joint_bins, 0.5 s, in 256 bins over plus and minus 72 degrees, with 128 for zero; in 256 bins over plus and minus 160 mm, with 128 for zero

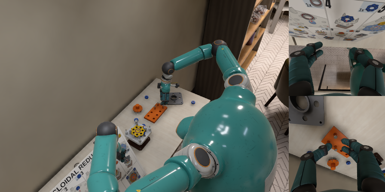R joints 77 75 -75 113 89 -69 -80, 430 -242 79, 4 13 -99, -71 70 6, 24, tips 0 -21 146, 12 20 147, -12 20 147. L joints 130 102 -115 134 -74 79 -40, 313 321 219, -1 0 -100, 0 -100 0, 73, tips 0 46 146, 12 -44 147, -12 -45 147. Torso joints 473. Base. Camera -82 642 1082, 43 -59 -69, -82 -58 -2

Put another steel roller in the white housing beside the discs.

126 127 127 127 126 130 128 49 128 128 128 128 128 128 128 128 128 128 128 128 128 128 128 128 148 128 128 128 128 128 128 128 128 128 128 128 128 128
